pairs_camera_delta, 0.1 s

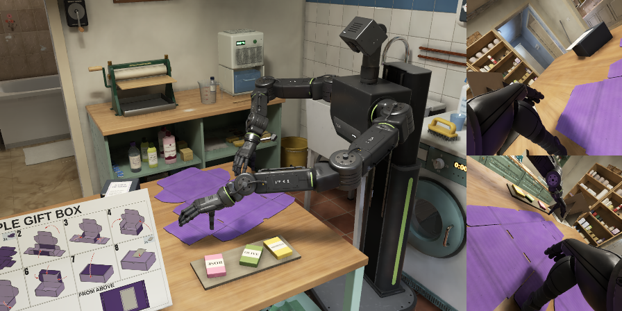R 55 64 1600, -4 96 29, -48 24 -85, 81, tips 13 -10 103, 18 89 104, 3 90 105, -11 90 102, -24 88 86. L -112 209 1261, -34 88 33, 93 25 27, 81, tips 13 10 103, 18 -89 104, 3 -90 105, -11 -90 102, -24 -88 86. Base. Camera 765, -3 -91 -41

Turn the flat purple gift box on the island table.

R: position x=+1 y=+37 z=+11 thumb thumb_x=+0 thumb_y=+0 thumb_z=+0 index index_x=+0 index_y=+0 index_z=+0 middle middle_x=+0 middle_y=+0 middle_z=+0 ring ring_x=+0 ring_y=+0 ring_z=+0 little little_x=+0 little_y=+0 little_z=+0 | L: position x=-1 y=+34 z=+15 thumb thumb_x=+0 thumb_y=+0 thumb_z=+0
